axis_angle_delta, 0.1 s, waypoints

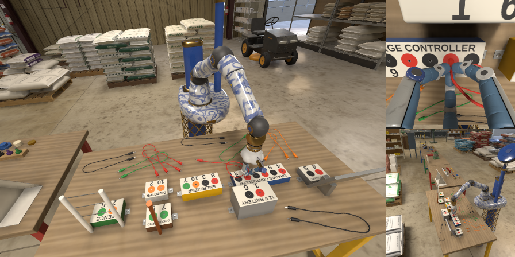R 613 117 81, -1 0 -100, -49 -87 0, 4, tips 0 -9 145, 9 5 145, -9 4 146. Base. Camera 1083 -172 714, -80 9 -60, 15 99 -6

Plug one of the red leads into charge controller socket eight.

position: 0.0 -0.1 0.1; rotation: -0.59 0.77 0.25 0.3; gripper: 3.0; thumb: 0.0 -1.3 0.2; index: 1.0 0.6 0.1; middle: -1.1 0.7 0.1
base: 0.0 0.0 -0.1
